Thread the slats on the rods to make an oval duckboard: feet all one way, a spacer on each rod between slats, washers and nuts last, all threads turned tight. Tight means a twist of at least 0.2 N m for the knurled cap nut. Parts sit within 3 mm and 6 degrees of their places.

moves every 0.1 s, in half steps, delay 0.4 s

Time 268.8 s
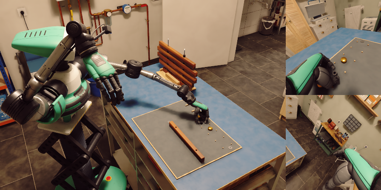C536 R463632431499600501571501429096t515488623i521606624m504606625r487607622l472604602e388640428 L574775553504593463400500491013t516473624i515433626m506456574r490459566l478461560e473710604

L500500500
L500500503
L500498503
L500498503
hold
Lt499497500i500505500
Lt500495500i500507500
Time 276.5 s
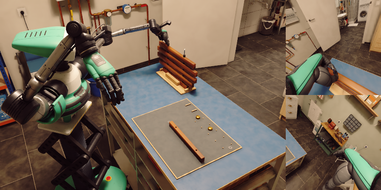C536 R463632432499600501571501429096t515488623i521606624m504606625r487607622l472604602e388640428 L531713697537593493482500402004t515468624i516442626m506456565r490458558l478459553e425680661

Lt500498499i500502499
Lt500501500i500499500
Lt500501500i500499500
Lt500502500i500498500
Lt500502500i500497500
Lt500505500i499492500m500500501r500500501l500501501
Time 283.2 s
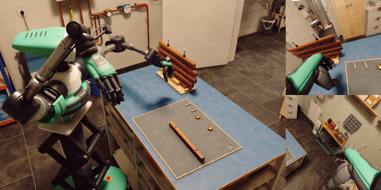C536 R463632431499600501571501429096t515488623i521606624m504606625r487607622l472604602e388641428 L529728597514598488437500422035t515478624i521428625m504427625r488427622l472425609e451690648

L522534390503518503500e550522420
L519534390504516504500e547520412
L519536390506516503500e542518409
L522534390504516501500e535514408
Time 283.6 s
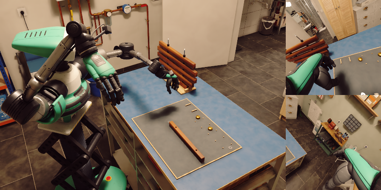C536 R463632431499600501571501429096t515488623i521606624m504606625r487607622l472604602e388640428 L533736574510599490428500430035t515478624i521428625m504427625r488427622l472425609e465696633

L522536390504518501500e529512405
L519534390506518503500
L520534391506516503500
L520540397504516501500
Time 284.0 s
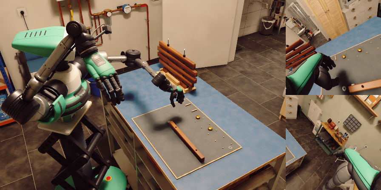C536 R463632431499600501571501429096t515488623i521606624m504606625r487607622l472604602e388640428 L537743551505600493421500439035t515478624i521428625m504427625r488427622l472425609e474699614

L518548405504516501500
L515554422504516501500
L511554441504514501500
L508542460503510500500
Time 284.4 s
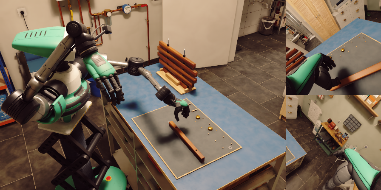C536 R463632431499600501571501429096t515488623i521606624m504606625r487607622l472604602e388640428 L542751529502600497414500449035t515478624i521428625m504427625r488427622l472425609e477702592

L505524477500506500500
L503510491499504499500
L501504499
hold
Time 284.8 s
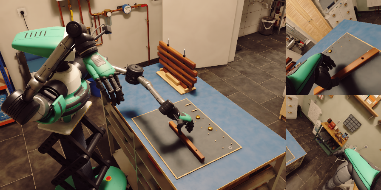C536 R463632431499600501571501429096t515488623i521606624m504606625r487607622l472604602e388640428 L544762515500600500409500458035t515478624i521428625m504427625r488427622l472425609e475705576

hold
hold
L501506501500494500500
L504514501501490501500
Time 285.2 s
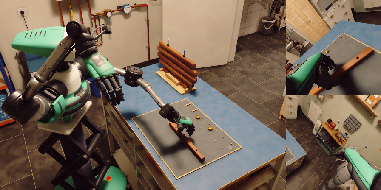C536 R463632431499600501571501429096t515488623i521606624m504606625r487607622l472604602e388640428 L544763514500600499409500459035t515478624i521428625m504427625r488427622l472425609e474705575

L503524500501490501500
L501532499
L500532500e496506490
L500522500
L500510500
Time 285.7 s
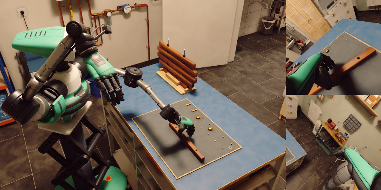C536 R463632431499600501571501429096t515488623i521606624m504606625r487607622l472604602e388640428 L545766514500600500411500455035t515478624i521428625m504427625r488427622l472425609e473706572

hold
hold
Lt500498500i500502500m500503500r500503500l500502500
Lt500496500i500504500m500505500r500505500l500504500
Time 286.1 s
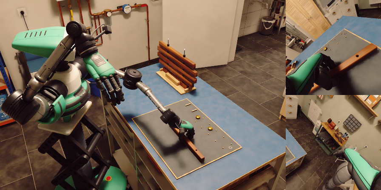C536 R463632431499600501571501429096t515488623i521606624m504606625r487607622l472604602e388640428 L545771514500600500411500454035t515478624i521428625m504427625r488427622l472425609e472707570

Li500504500m500505500l500504500
Lt500497500i500504500m500505500r500505500l500505500
Lt500497500i500504500m500505500r500505500l500505500
Lt500497500i500504500m500505500r500505500l500505500
Lt500497500i500504500m500505500r500505500l500506500
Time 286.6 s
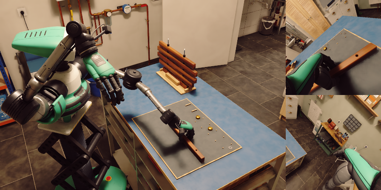C536 R463632431499600501571501429096t515488623i521606624m504606625r487607622l472604602e388640428 L545771514500600500411500454030t515476624i521431625m504431625r488431622l472428609e472707570

Lt500497500i500504500m500501500r500505500l500506500
Lt500501500i500504500r499500500l501506500
Li500505500r500499500l501506500
Lt500494499i500502499m500503499r500502499l500502500
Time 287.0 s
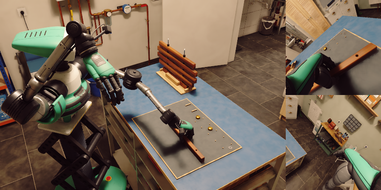C536 R463632431499600501571501429096t515488623i521606624m504606625r487607622l472604602e388640428 L545771514500600500411500454021t515472624i521436625m504436626r488437622l472434609e472707570

Lt501486496i500504498m500505498r500502499
Lt502480494i499506497m500506498r500502499
Lt501482495r500502500
Li500508498l501502499
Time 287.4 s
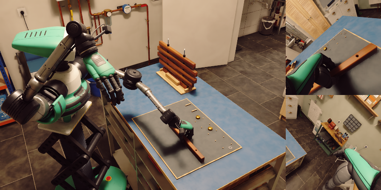C536 R463632431499600501571501429096t515488623i521606624m504606625r487607622l472604602e388640428 L545771514500600500411500454021t515474624i521439626m504437626r488438622l472441610e472707570

hold
Lr500503499
L500496500
L500484503i499508497l499500500
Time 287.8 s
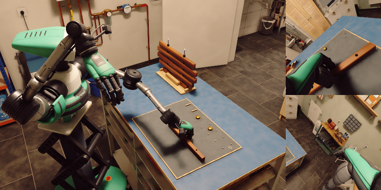C536 R463632431499600501571501429096t515488623i521606624m504606625r487607622l472604602e388640428 L545771514500600500411500454017t516471624i521438625m504439625r487439622l472441609e472707570

L499464507
L499438518
L499422535
L496420555
L495428571500500500500e515472585
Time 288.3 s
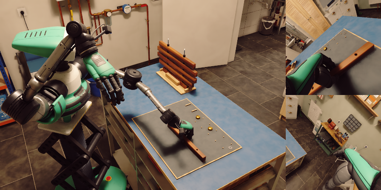C536 R464632431499600501571501429096t515488623i521606624m504606625r487607622l472604602e388640428 L545769514500600500411500454017t516470624i521438625m504439625r487440622l472442609e473706572

L495438588e509476596
L495446599e502480600
L494452606e494484603
L492452608t499484495i500509497l501501500e487482599
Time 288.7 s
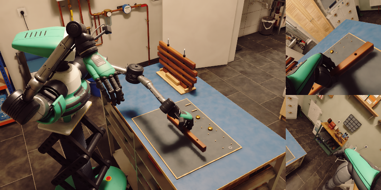C536 R463632431499600501571501429096t515488623i521606624m504606625r487607622l472604602e388640428 L544754522500600500411500454017t516470624i521438625m504439625r487440621l472441609e477701586

L492450608e481480593
L494452606e475478591
L494452606
L494452606
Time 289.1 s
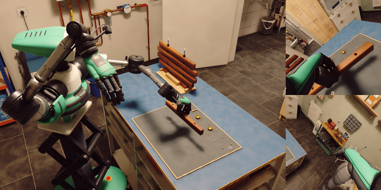C536 R464632431499600501571501429096t515488623i521606624m504606625r487607622l472604602e388640428 L543743542501600500411500454017t516470624i521438625m504439625r487440621l472441609e476697607

L494450606
L494452606
L495452605
L495452605
